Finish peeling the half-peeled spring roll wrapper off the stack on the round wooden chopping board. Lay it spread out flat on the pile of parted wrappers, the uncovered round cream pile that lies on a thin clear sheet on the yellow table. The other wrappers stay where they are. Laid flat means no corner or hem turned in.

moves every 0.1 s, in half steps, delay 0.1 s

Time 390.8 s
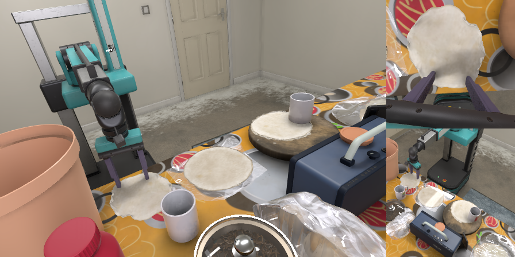C530 R439620389500600500404500472080e427548411

R492510515502492499497
R488510518502490499490
R489510520502490499490
R489508520502490499490
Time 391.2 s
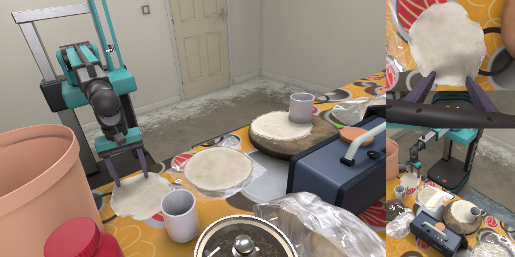C530 R438620391500600500406500467079e426548413

R489510520502490499510
R489510520502490501500
R487510520502492501500
R487510520502492499500
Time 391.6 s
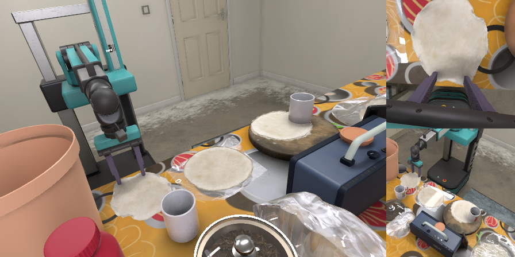C530 R436620394500600499408500460075e424548416

R487510520502490501500
R488510522502490501500
R490510517504492501500
R493510512
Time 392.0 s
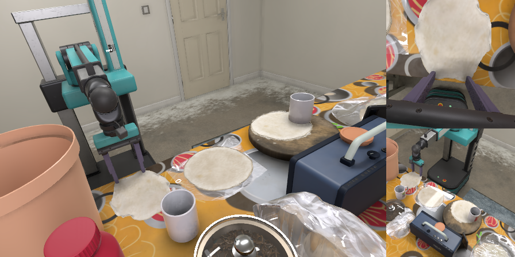C530 R434620397501600499411500454079e422548419

hold
hold
R497490505
R497476511
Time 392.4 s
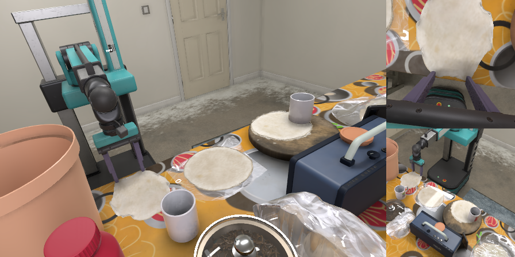C530 R434620398500600499412500452079e422548420

R500458515
R501448518
R503448518
R502458516
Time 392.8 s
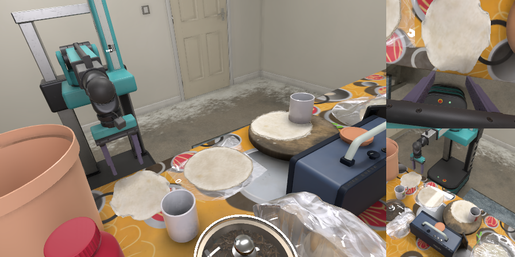C530 R434614400500600501412500452079e421542422

R501478510
R499492504
hold
hold
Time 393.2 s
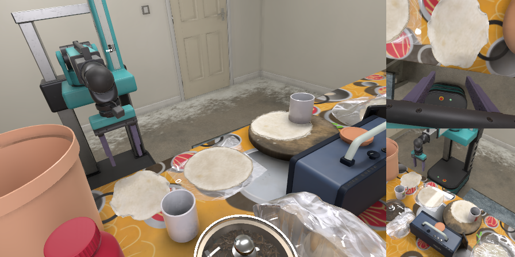C530 R434606403500600501412500452079e421537424

hold
R504504486500502500495
R507508473500506500481
R510512460501510502500
R512514453498512501480
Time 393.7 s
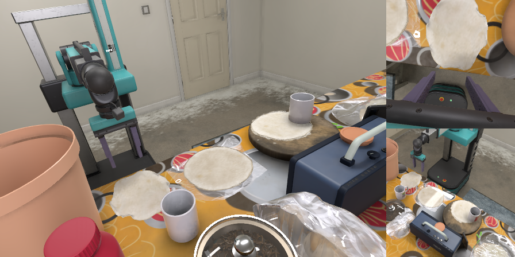C530 R435607400500600501411500454079e422538421

R511516457498510501500
R507518467500506500500
R503520482
R502524493500502500504
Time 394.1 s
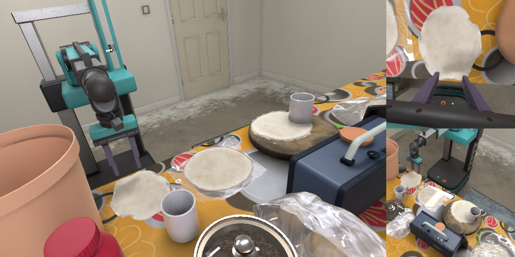C530 R437610392499600501408500460059e425540413

R500528500
R500528500498500501506
R500526500
R500520500
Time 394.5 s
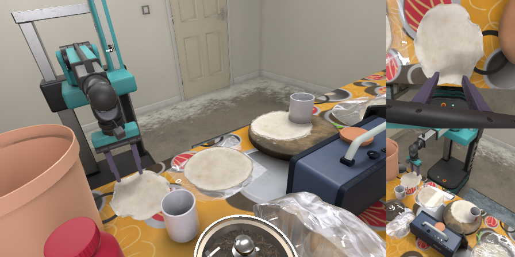C530 R437616391499600501408500461059e425545412

R500512500
hold
hold
hold
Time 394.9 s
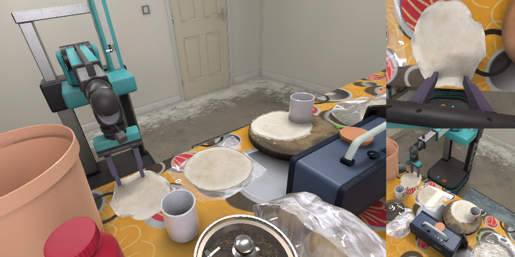C530 R437619391499600500408499461065e425547413

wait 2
R500502500
R500508500
R500512500
R500514500
R500520500
